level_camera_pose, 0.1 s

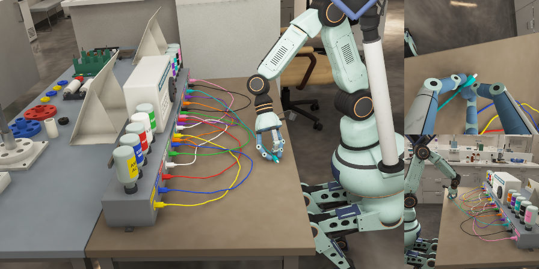R 189 744 1205, 15 82 -55, -73 -29 -62, 16, tips 0 -19 147, -9 -5 127, -16 10 147. Base. Camera 767, -4 47 88, 100 9 0
R547686551515582445427471438016t500500500i500500500m500500500 B500500500

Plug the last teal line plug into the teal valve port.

R547686551515582445427471438002t500511500m511494499
